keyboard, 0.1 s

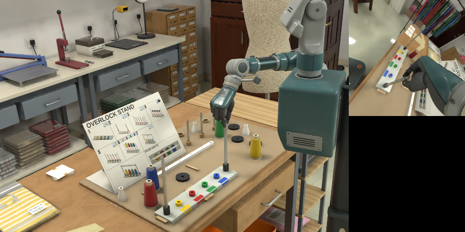R 156 698 1494, -1 100 0, -67 -1 -74, 0, tips 11 34 125, 18 54 126, 7 44 69, -10 41 62, -22 40 56. Base. Camera 941, -2 40 92, 100 6 0

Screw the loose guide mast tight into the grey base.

> z3 thumb 0 -3 0 index 0 3 0
